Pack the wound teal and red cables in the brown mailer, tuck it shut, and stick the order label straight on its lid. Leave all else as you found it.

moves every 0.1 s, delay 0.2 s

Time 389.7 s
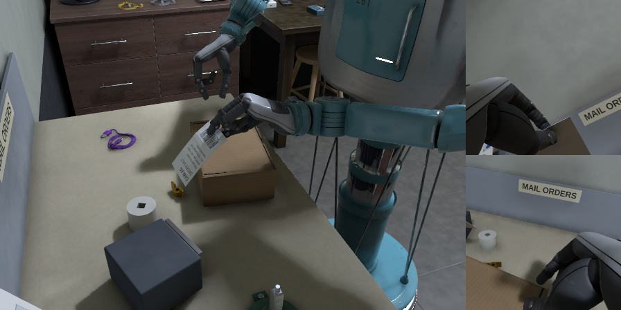C534 R490605468510584447402499480012t515528625i515566626m506543574e513578571 L494598415415551490546583533000t516456623i516445624m506455563e607579391

R500506492 L515504548500511500500e503507507
R500511483500501499500 L514507543500510500500e501508508
R500513479 L512512533500508500500e502508508
R499512481499501500500 L510519521500505499500e503508508
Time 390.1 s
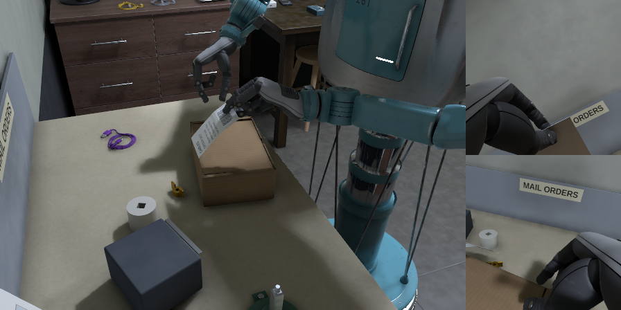C534 R490607467510584447402499480012t515528625i515566626m506543574e514579570 L500599434414551502550582526000t516456623i516445624m506455563e609582394

R500508488499501500500 L509522511e504507507
R500504495 L509523505501501499500
L508521501501500498500
R500500500 L508520501501500496500
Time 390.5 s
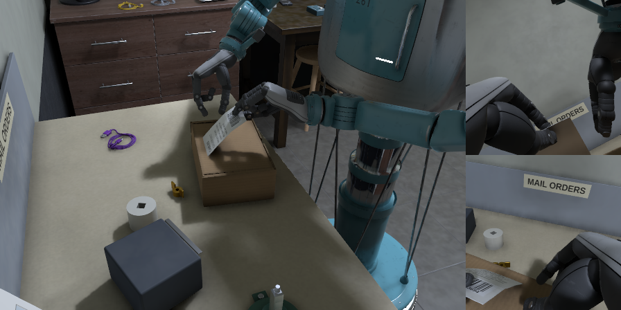C534 R490611459510584446402500482012t515528625i515566626m506543574e515584562 L505607444415552508553582522000t516456623i516445624m506455563e610586397

L507517501501500495500
L506515501501500495500
L503511501501500496500
L501507500500500497500
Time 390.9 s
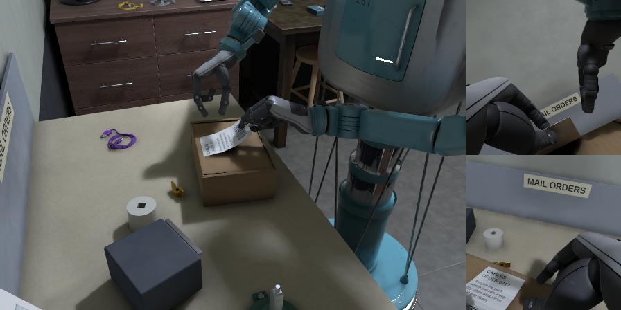C534 R490612459510584446402500482012t515528625i515566626m506543574e515584562 L508614445418556509556579524000t516456623i516445624m506455563e613587399

L500503500500500498500
hold
hold
R501502494
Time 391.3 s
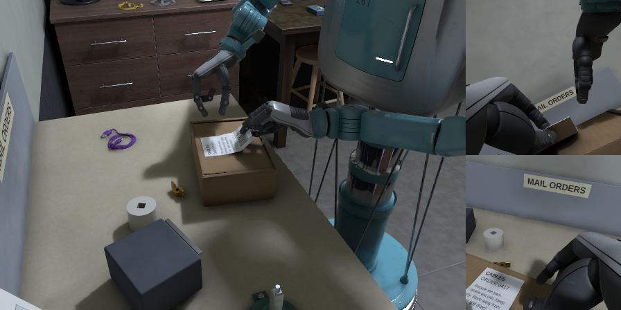C534 R490612459510584446402500482012t515528625i515566626m506543574e515584562 L509618445420560510560576524000t516456623i516445624m506455563e613588399

R502504487
R503507477501500499500
R504510470
R505512470
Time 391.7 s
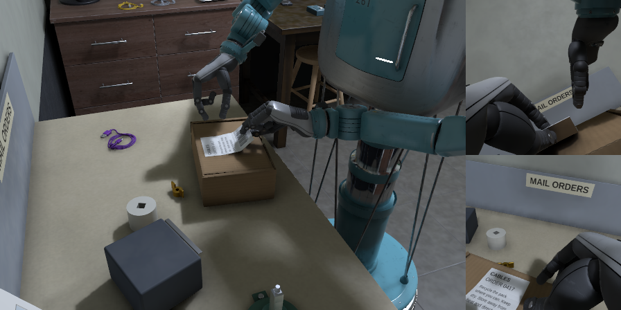C534 R490612457510584446402500482012t515528625i515566626m506543574e515585560 L509618445420560510560576524000t516456623i516445624m506455563e613588399

R504512475
R502509484
R501507493
R501503498 L500501500t501494498i502509497
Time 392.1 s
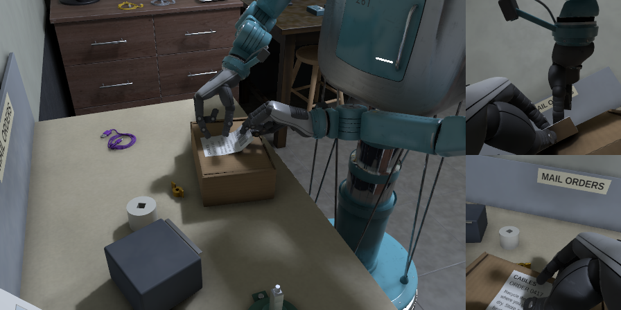C534 R492618444511584447402501482012t515528625i515566626m506543574e517589548 L509618445420560510560576524000t516456623i516445624m506455563e613588399

hold
R500500500
hold
hold
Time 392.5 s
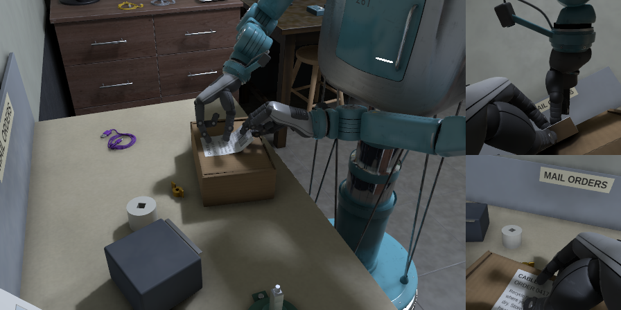C534 R492619443511584447402501482012t515528625i515566626m506543574e518590546 L509618445420560510560576524000t516456623i517446625m506455563e613588399

R500503500
R500505500
R500506500500500499500
R500506500
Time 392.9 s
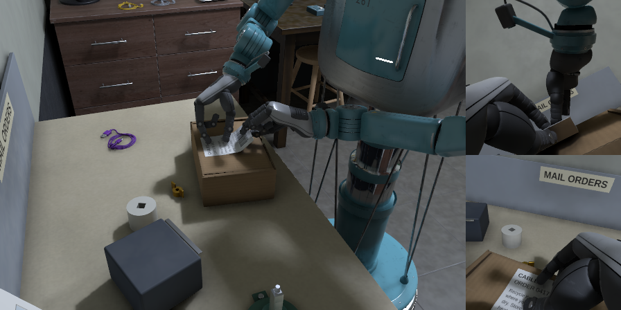C534 R492620443511584447402501482012t516528625i515566626m506543574e518590546 L509618445420560510560576524000t516457624i517446625m506455563e613588399

R500500500500500500500t499500500 L500500500
hold
Ri500501500
Rt499500500
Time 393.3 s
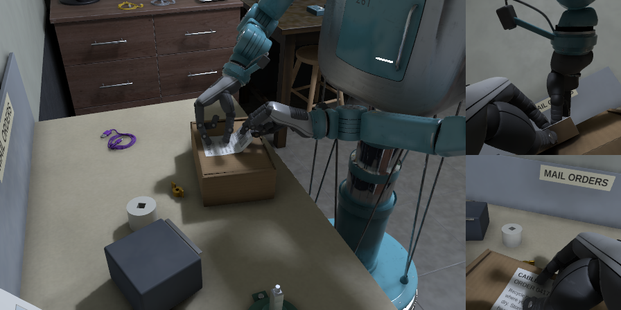C534 R492620443511584447402502482012t516527625i515566626m506543574e518590546 L509618445420560510560576524000t516457624i517446625m506455563e613588399

hold
hold
R500502500
R500503500t499500499
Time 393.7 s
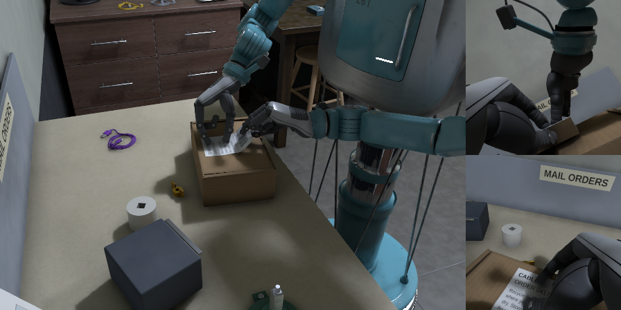C534 R492620443511584447402502482012t516527625i515566626m506543575e518590546 L509618445420560510560576524000t516457624i517446625m506455563e613588399

R500504501t498500499
hold
hold
R500503500
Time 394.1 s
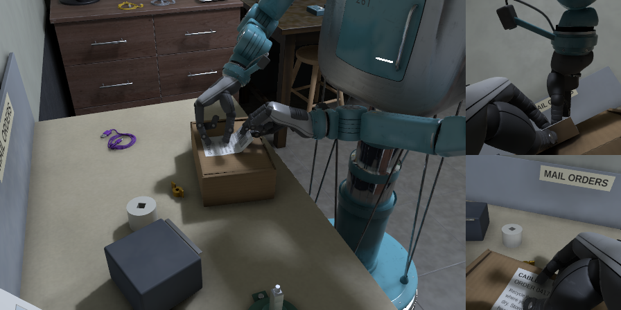C534 R492620443511584446402501482012t516527624i516566626m506543575e519590546 L509618445420560510560576524000t516457624i517446625m506455563e613588399

hold
R500504500501500501500
R501505500500500502500i499500499
R501506501500500503500
R501506501500500504500t497500501
R500506500500500504500t498501500i500498500m500500499
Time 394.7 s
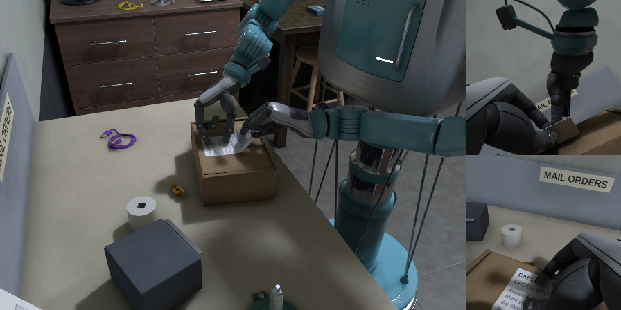C534 R492620443510584446402500482013t516527624i515566625m506543575e519590546 L509619445420560510560576524000t516457624i517446625m506455563e613588399

R500506500500501504500t499506499i501493499m500500497
R500507500500501503500t500511497i502488497
R500506500t499511497m500500497
Rt496495502i499507502m500500502
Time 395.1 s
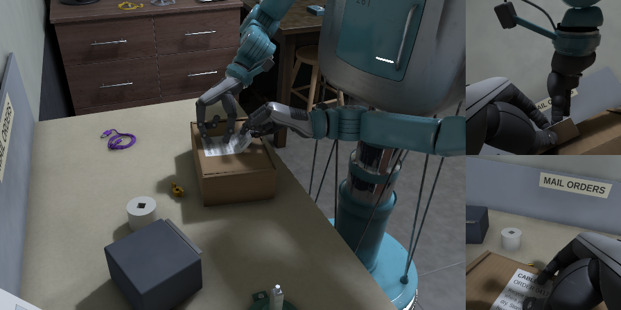C534 R492620443506584445402495482010t517528624i515564625m506543573e520591547 L509619445420560510560576524000t516457624i517446625m506455563e613588399

Rt495490503
Rt494487504 Lt501494498i500506498
R501505500t494487502i499507501 Lt500498499i500502499
Rt494487502 Lt500501500i500499500
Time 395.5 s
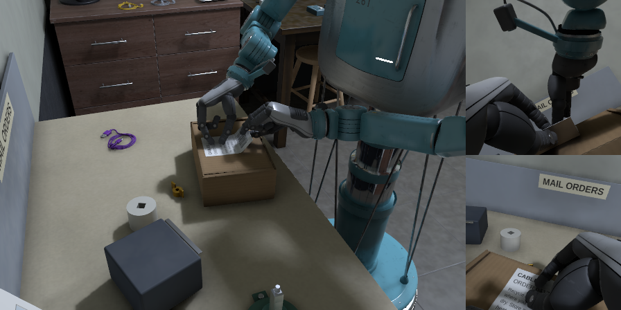C534 R492621443504583445402493482000t518536622i516559624m507543572e521592547 L509618445420560510560576524000t516457624i517446625m506455563e613588399

Rt493486502i499503500 Lt500502500
Rt493486502 Lt500502500i500498500
Rt493485502i500501500 Lt500502500i500497500
Rt492485502i500499500 Lt500507500i499495500m500500502
